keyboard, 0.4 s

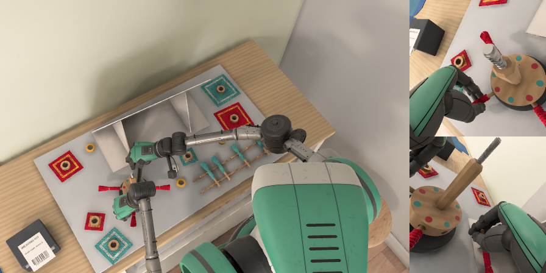R -139 1404 631, -29 96 6, -96 -28 -8, 0, tips 16 50 121, 25 53 126, 6 48 123, -10 40 65, -22 39 59. L -134 1403 463, 29 96 0, 96 -29 5, 7, tips 13 -35 124, 18 -56 125, 5 -56 126, -10 -43 56, -22 -42 51. Base. Camera 2261, 7 88 47, 100 -8 0

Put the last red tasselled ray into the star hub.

R> d14 f9 s3 l1 thumb 1 7 -3 index 0 -3 -1 middle -1 -4 -2 ring 0 0 -4 little 0 0 -3 L> x7 thumb -3 11 8 index 2 -7 4 middle 0 -4 3
